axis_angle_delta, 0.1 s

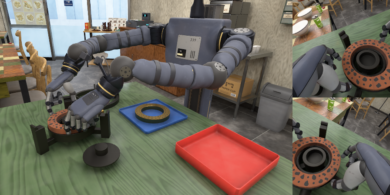R 711 -179 867, 8 30 -95, 98 -21 2, 44, tips 15 6 124, 15 87 125, 6 44 74, -10 41 66, -22 39 59. L 740 -31 869, -5 -31 -95, -98 19 -1, 44, tips 15 -6 124, 15 -87 125, 6 -44 74, -10 -40 66, -21 -39 60. Camera 1037 434 1194, -74 -55 -40, -61 80 2

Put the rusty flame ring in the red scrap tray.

right position: 0.0 0.3 -0.3; gripper: 4.4; thumb: 0.0 0.0 0.0; index: 0.0 0.0 0.0; middle: 0.0 0.0 0.0; ring: 0.0 0.0 0.0; little: 0.0 0.0 0.0
left position: -0.1 -0.3 -0.4; gripper: 4.4; thumb: 0.0 -0.1 0.0; index: 0.0 0.0 0.0; middle: 0.0 0.0 -0.1; ring: 0.0 0.0 -0.1; little: 0.0 0.0 0.0
